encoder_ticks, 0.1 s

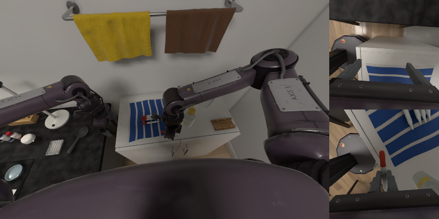R joints 90 25 -112 119 -70 -10 115, 332 -66 452, 0 0 -100, 92 -39 0, 13. L joints 85 60 -100 112 -77 -7 51, 417 261 473, 0 0 -100, 100 0 0, 110. Torso joints 787. Base. Camera 125 -7 1035, 54 -6 -84, -11 -99 0
3077,2332,772,3404,1246,1932,3358,13,3016,2731,911,3317,1167,1963,2624,110,787,0,0,2048

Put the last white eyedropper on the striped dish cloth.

3060,2243,781,3293,1259,1956,3255,10,3015,2731,911,3316,1168,1963,2624,110,787,0,0,2048
